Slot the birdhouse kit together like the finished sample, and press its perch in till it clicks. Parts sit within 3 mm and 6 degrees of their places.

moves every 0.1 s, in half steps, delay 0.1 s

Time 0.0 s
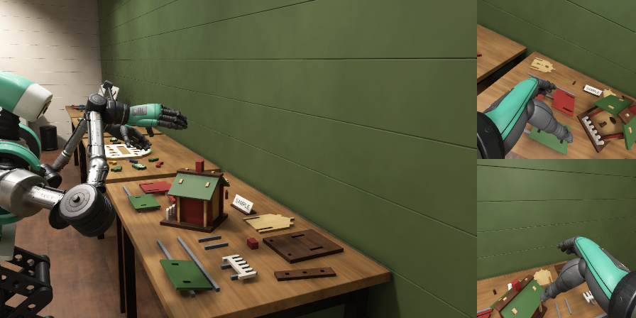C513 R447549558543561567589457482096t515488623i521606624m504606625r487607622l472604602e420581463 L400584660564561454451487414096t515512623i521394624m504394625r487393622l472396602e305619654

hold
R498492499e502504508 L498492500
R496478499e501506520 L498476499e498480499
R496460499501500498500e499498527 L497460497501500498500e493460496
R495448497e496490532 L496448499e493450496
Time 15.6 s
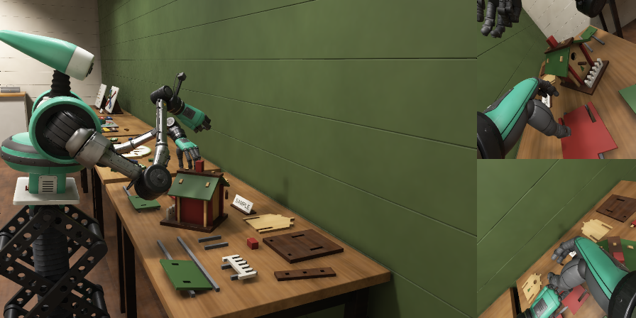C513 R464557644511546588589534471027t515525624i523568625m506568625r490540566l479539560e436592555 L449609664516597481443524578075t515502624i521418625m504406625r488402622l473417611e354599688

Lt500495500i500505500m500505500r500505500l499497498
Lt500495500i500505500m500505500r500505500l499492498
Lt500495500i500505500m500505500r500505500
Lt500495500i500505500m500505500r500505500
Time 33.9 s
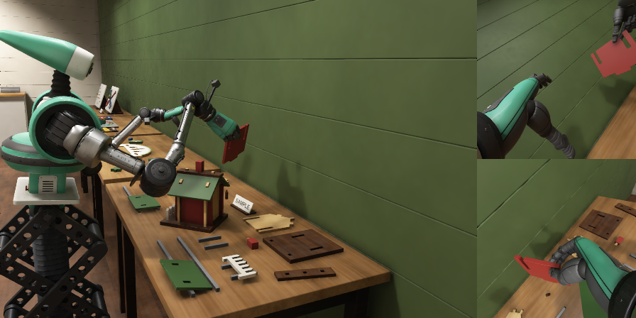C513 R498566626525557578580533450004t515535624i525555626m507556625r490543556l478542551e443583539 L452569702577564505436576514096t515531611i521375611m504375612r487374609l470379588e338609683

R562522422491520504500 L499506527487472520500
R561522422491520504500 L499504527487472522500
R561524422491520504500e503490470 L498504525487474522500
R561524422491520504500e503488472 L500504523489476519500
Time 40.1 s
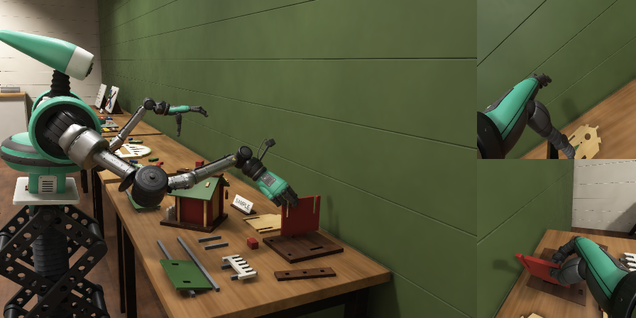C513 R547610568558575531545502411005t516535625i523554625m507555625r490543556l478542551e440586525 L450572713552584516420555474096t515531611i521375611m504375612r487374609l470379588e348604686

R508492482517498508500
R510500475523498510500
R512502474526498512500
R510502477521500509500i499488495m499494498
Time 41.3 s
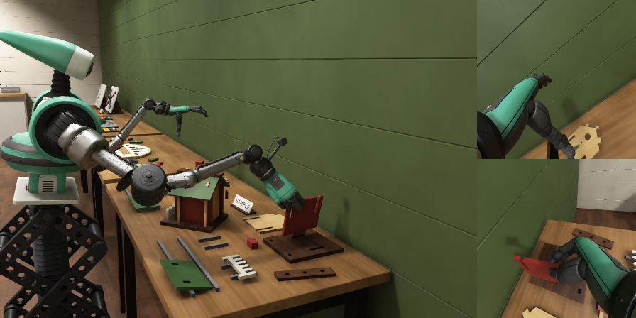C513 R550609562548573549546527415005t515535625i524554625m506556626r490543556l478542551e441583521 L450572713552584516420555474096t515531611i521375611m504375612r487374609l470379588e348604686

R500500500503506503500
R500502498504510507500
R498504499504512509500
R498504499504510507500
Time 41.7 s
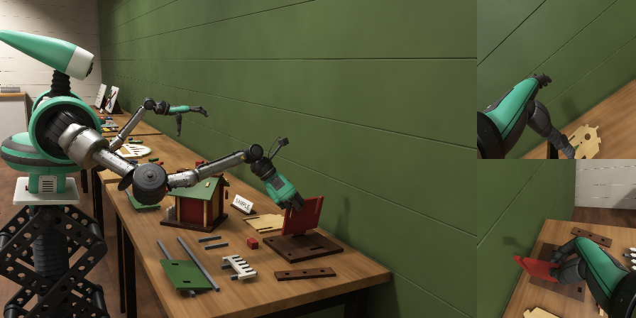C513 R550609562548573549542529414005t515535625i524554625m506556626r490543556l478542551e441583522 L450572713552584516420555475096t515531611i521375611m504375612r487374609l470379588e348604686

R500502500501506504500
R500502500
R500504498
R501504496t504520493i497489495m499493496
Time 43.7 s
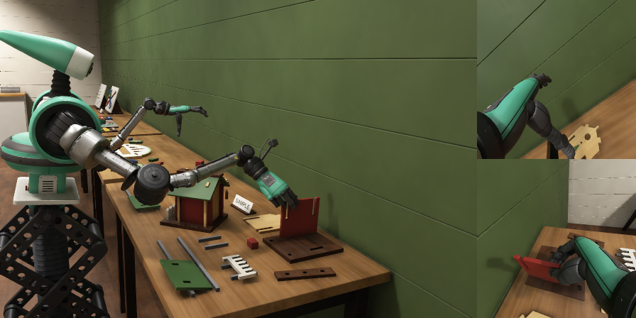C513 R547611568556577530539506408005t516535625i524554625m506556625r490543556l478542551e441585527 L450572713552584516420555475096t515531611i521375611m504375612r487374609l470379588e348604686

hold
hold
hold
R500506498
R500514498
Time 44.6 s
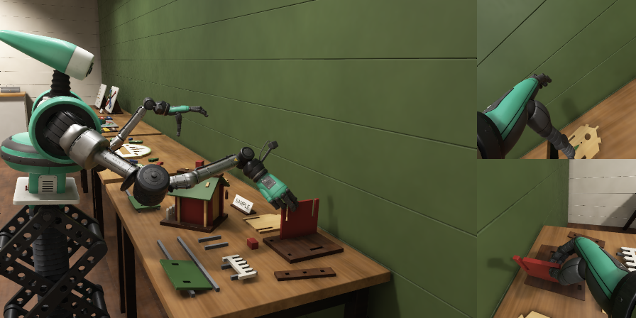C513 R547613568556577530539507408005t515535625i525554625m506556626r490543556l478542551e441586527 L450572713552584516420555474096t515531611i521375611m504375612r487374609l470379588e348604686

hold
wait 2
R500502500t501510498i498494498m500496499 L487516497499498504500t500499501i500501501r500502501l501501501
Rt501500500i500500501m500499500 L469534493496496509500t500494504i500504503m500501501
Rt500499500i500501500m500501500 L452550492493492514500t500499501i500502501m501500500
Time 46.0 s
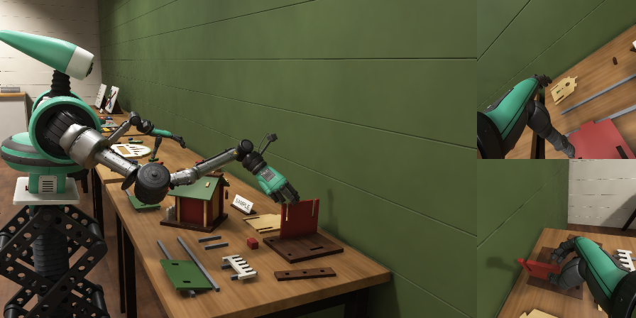C513 R546605569556577530540507408027t515525625i524567625m506568625r490541561l479539556e442584527 L421605708520598508415521452096t515530613i521377613m504377614r487376610l471380589e326612678

R435448546490484494500r500500502l500500502e491504473 L442578490491488521500
R425456552487476491500r500500502l500500502e488508470 L446576491490490519500
R427462552484470488500 L453572494493492514500
R432468549482468488500 L468558496496496509500
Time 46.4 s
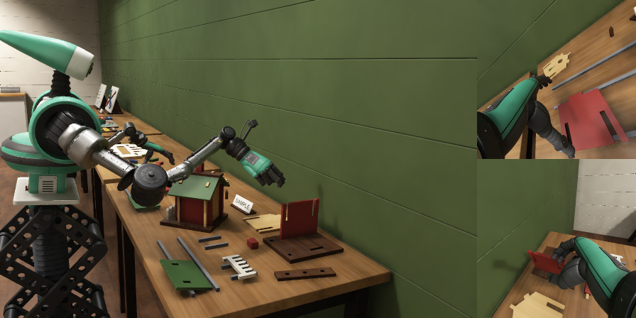C513 R532594578557576531552497414028t515525625i524568625m506568625r490541565l478539559e441584522 L408622706505600502417506444096t515530613i521377613m504377614r487376610l471380589e315615671

R435472546482468488500r500499501 L481540497499498504500
R439474543484468488500 L491522498
R441474542484468488500
R443476542484470488500e496490476
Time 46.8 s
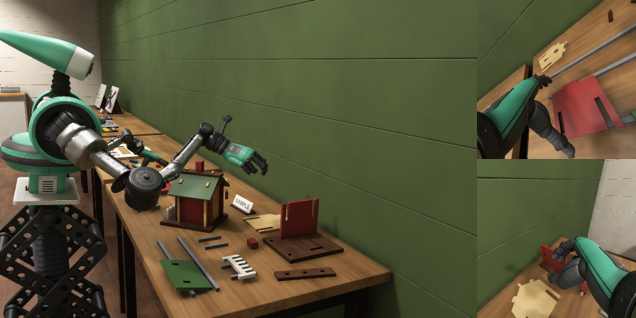C513 R518588588557574536569481430028t515525625i524568625m506568625r490540566l478539559e438585516 L404629705502600502418503443096t515530613i521377613m504377614r487376610l471380589e309615666

R442476540484470486500
R444476539484468486500
R444478539482468488500
R446476539482470488500
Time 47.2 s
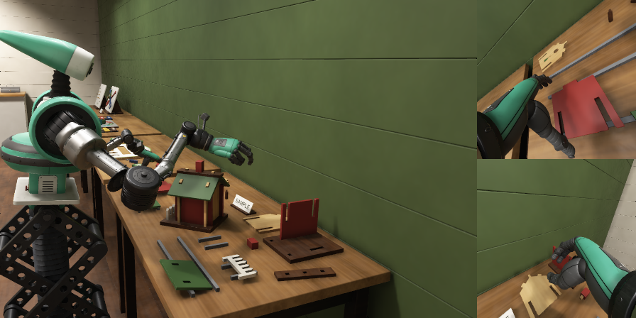C513 R505582596556573539580466451028t515525625i524568625m506568625r490540566l478539559e437583511 L404629705502600502418503443096t515530613i521377613m504377614r487376610l471380589e309615666

R446478539484470488500
R446478539484470488500
R447478536484468488500e501484489
R447478536484468488500e504482491
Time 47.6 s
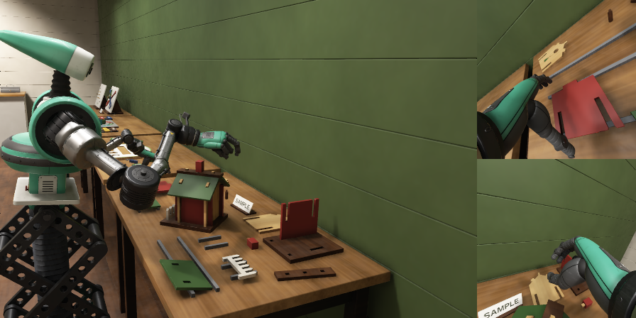C513 R493578605554573542584453475028t515525625i524568625m506568625r490540566l478539559e437582510 L404629705502600502418503443096t515530613i521377613m504377614r487376610l471380589e309615666

R447478536484468488500e503486495
R450480538484470488500e504490499
R452478539484470488500
R453480541482468488500
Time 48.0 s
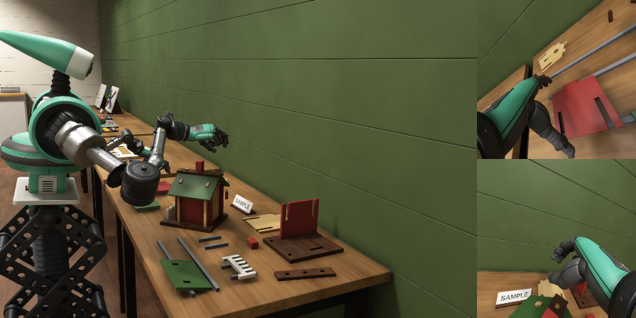C513 R482573613551573545582443500028t515525625i524568625m506568625r490540566l478539559e438579508 L404629705502600502418503443096t515530613i521377613m504377614r487376610l471380589e309615666

R453480541482468488500
R453480541484470488500
R455480543484470488500
R455478543484468488500e514482515
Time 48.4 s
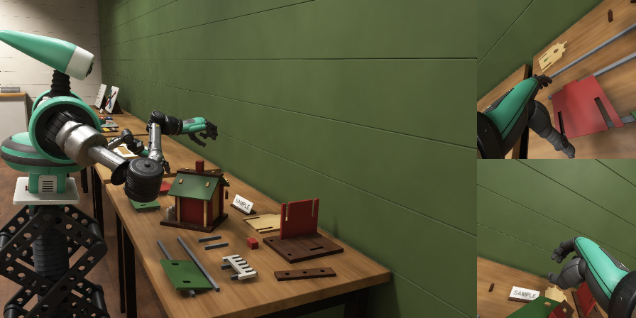C513 R472569622547575547573437526028t515525625i524568625m506568625r490540566l478539559e440577511 L404629705502600502418503443096t515530613i521377613m504377614r487376610l471380589e309615666

R455478541484468488500e514480515
R452478537484470488500e515482517
R450478538484470488500e516480521
R449480536484468488500
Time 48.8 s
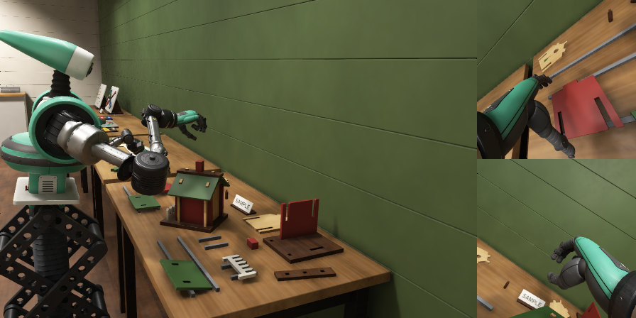C513 R461564630544576548558435549028t515525625i524568625m506568625r490540566l478539559e443573515 L404629705502600502418503443096t515530613i521377613m504377614r487376610l471380589e309615666

R449478534484468488500
R446480532484468488500
R446480532484470488500
R446482530484470488500
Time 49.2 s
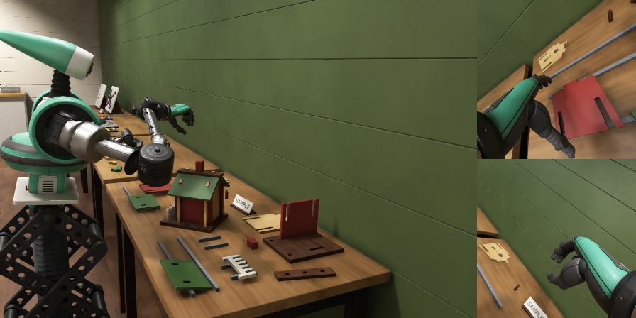C513 R450560638540578548538438569028t515525625i524568625m506568625r490540566l478539559e446569520 L404629705502600502418503443096t515530613i521377613m504377614r487376610l471380589e309615666

R445482529484470488500
R445482529484468488500
R445482529484468488500
R449482528485470489500
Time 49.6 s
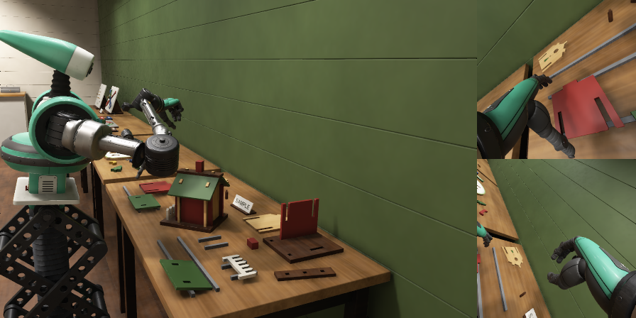C513 R438557644537580548514444582028t515525625i524568625m506568625r490540566l478539559e449564527 L404629705502600502418503443096t515530613i521377613m504377614r487376610l471380589e309615666

R454484528485472489500
R465486524487478491500e506470531
R475490517492486494500e505478519
R487494507498492499500
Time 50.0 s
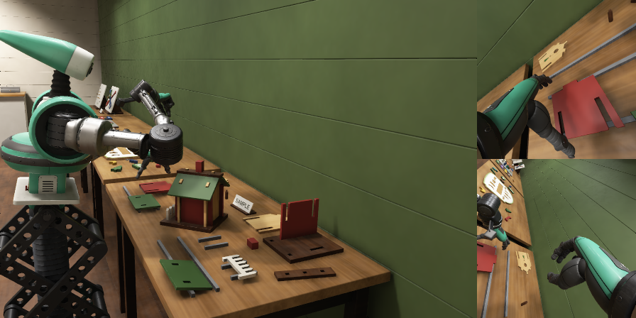C513 R429554649534582546495453588028t515525625i524568625m506568625r490540566l478539559e451557535 L404629705502600502418503443096t515530613i521377613m504377614r487376610l471380589e309615666

R496498501
hold
hold
L502520501
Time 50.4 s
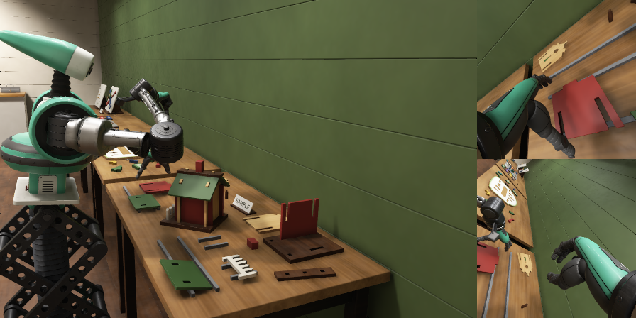C513 R428553650533582546492454588028t515525625i524568625m506568625r490540566l478539559e451556536 L404629705502600502418503443096t515530613i521377613m504377614r487376610l471380589e309615666

L504542501
L504544499
L502536500
L502530500
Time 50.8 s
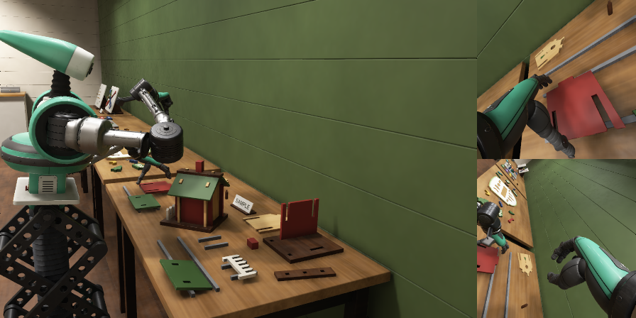C513 R428553650533582546492453588028t515525625i524568625m506568625r490540566l478539559e451556536 L405637705502600501418503443096t515530613i521377613m504377614r487376610l471380589e308615664

L500526500
L500516500
hold
hold
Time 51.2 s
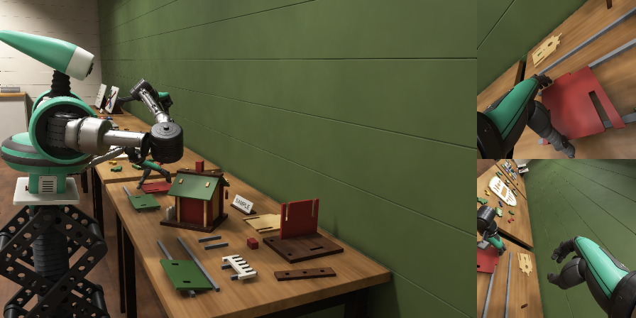C513 R428553650533582546493453588028t515525625i524568625m506568625r490540566l478539559e451556536 L405641705502600502418503443096t515530613i521377613m504377614r487376610l471380589e307616662

hold
Lt500495503i500508505m500504504r500505504l501504504
hold
Lm500505504l501505504
Lt500501499i500505503m500506503r500501500l500505504
Lt500503498i501500500m500506504l500505504
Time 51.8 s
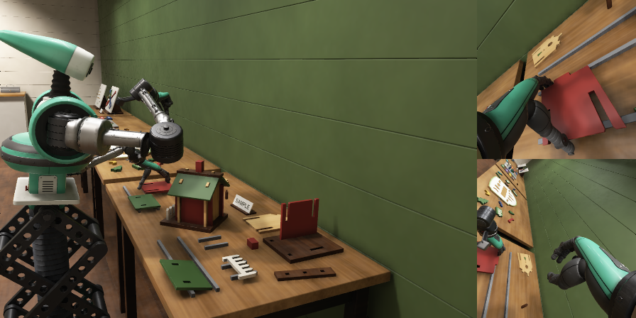C513 R428553650533582546493453588028t515525625i524568625m506568625r490540566l478539559e451556536 L405641705502600502418503443096t515527615i521383618m504381618r487379613l472384594e307616662

Lt500502499m500501500l500504504
Lt500494503i500503501m500502500l500504503
Lt501487506i500508503m500504500
Lt501482508i499511504m500507502r500501501l500501501
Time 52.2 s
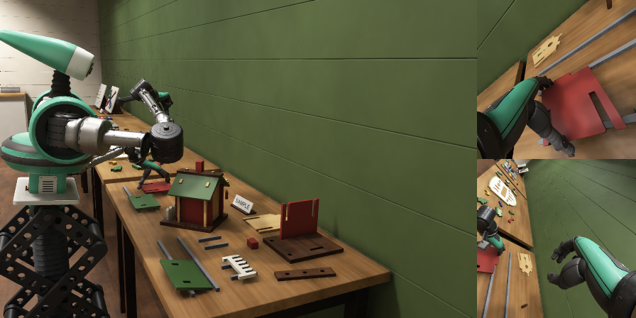C513 R428553650533582546493453588028t515525625i524568625m506568625r490540566l478539559e451556536 L405641705502600502418503443096t515528614i521384618m504382619r487380613l472390598e307616662

hold
Lt500484506i499513505m500510503r500502501l500502501
Lr500503501l500503502
Lm500510503
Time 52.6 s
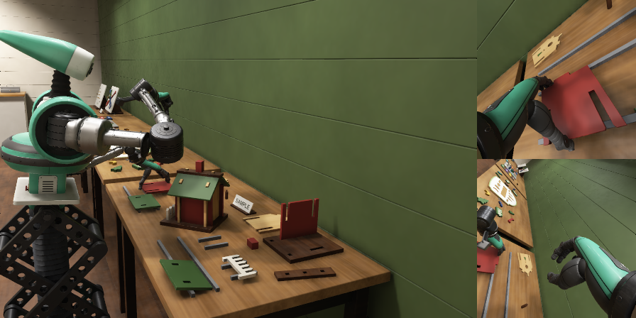C513 R428553650533582546493453588028t515525625i524568625m506568625r490540566l478539559e451556536 L405641705502600502418503443096t515522617i521385618m504382619r487380613l472391599e307616663

Lt499486505i500514505
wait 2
L498500499
hold
L498498499
L498496499t499487505
L498492499
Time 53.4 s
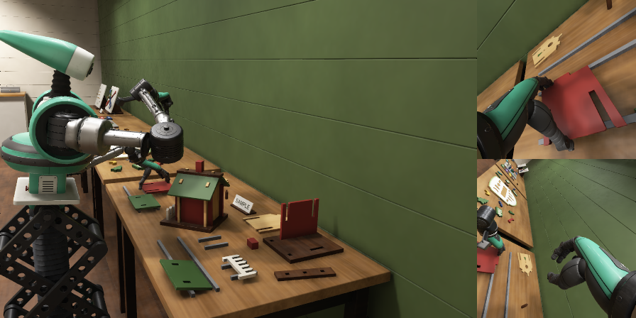C513 R428553650533582546493453588028t515525625i524568625m506568625r490540566l478539559e451556536 L405641705502600502418503443096t515522617i521386619m504383619r487381613l472394601e307616663

L498484499
L500476498
L503462497
L510446491
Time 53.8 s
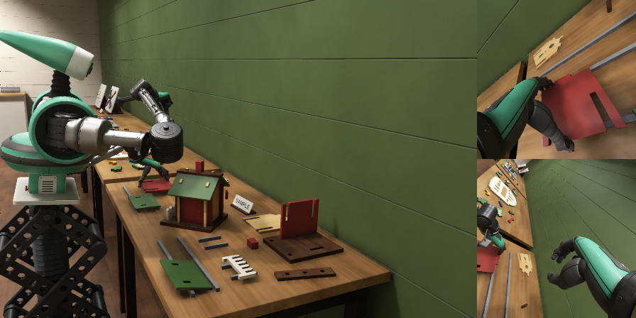C513 R428553650533582546492453588028t515525625i524568625m506568625r490540566l478539559e451556536 L405637705502600502418503443096t515524617i521387620m504385620r487381613l472394601e308616663

L519432479492498502500
L531422467482498501500
L537422459473498501500
L539430459467496500500e591502518
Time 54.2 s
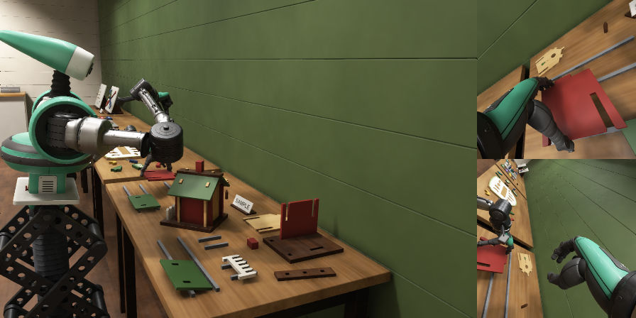C513 R428553650533582546493453588028t515525625i524568625m506568625r490540566l478539559e451556536 L410623699502600493418498442096t515524617i521387620m504385620r487381613l472394601e316616668

L538438461465494499500t499486504i499511504r500502501e591500509
L536444462463496499500e582494512
L534450464463496501500e562484525
L535454466465496501500e544476534
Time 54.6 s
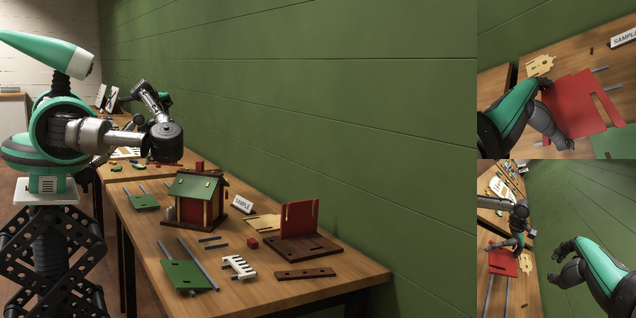C513 R428553650533582546493453588028t515525625i524568625m506568625r490540566l478539559e451556536 L418610690503594467421482442096t515522617i521386620m503384620r487381613l472394601e335616672

L531458469465496499500t497489503i500513504m501509502r501504502e532474535
L531460467463496499500e525476533
L531462467463494499500e522476529
L531464467465494499500e517478527
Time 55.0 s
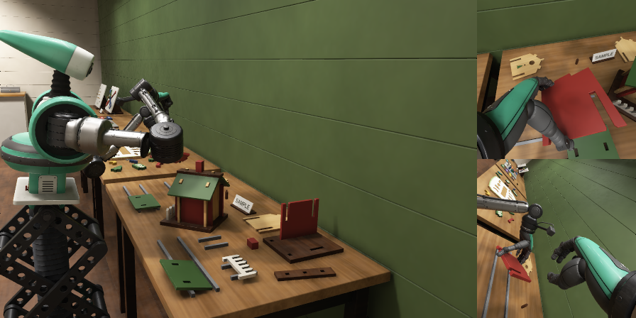C513 R428553650533582546493453588028t515525625i524568625m506568625r490540566l478539559e451556536 L426600681504582443422467446096t515522617i521386619m504384620r488381614l472394601e343610679

L529466468465496499500e514480523
L529466468463496499500e512480522
L529468470463494501500e511482518
L528470472467494500500t497491503r500505502e509486512
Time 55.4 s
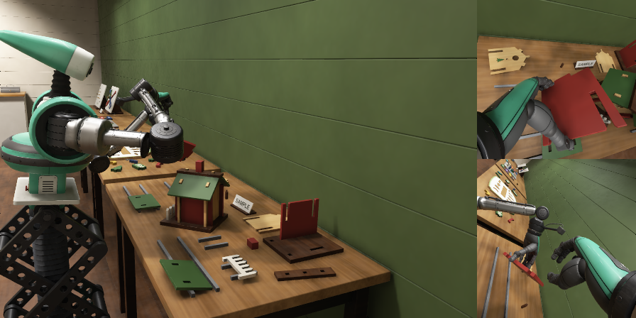C513 R428553650533582546493453588028t515525625i524568625m506568625r490540566l478539559e451556536 L432592674506564423424453455096t515522617i521386619m504384620r488381614l472394601e347606685

L523476476471496499500e508492506
L516482481477498500500e503496503
L509490487487498499500e500498502
L505494495
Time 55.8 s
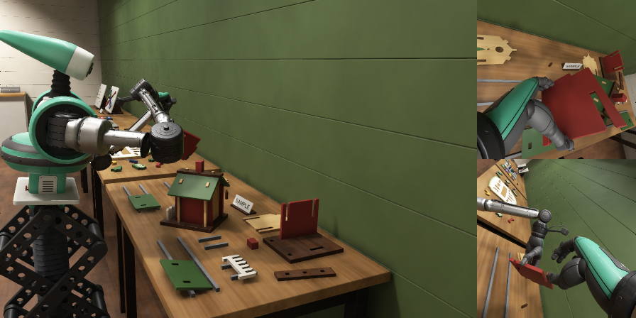C513 R428553650533582546493453588028t515525625i524568625m506568625r490540566l478539559e451556536 L437587668508548413426445463096t515522617i521386619m504384620r488381614l472394601e349603687

hold
hold
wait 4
R506518507501504504500
R512538513501508506500
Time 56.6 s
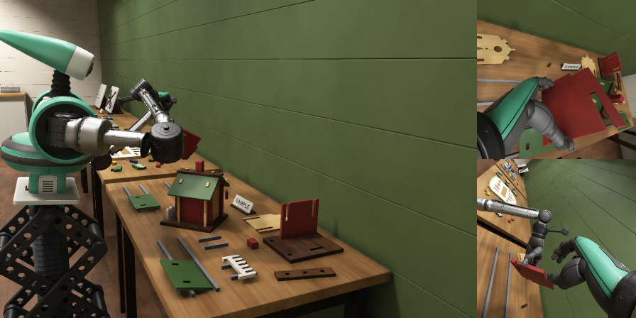C513 R428553650533582546493453588028t515525625i524568625m506568625r490540566l478539559e451556536 L437587668509548412426445462096t515522617i521386619m504384620r488381614l472394601e349603687

R515546519501506506500 L500500500
R516544521503504503500
R516540521
R515540519500500500500
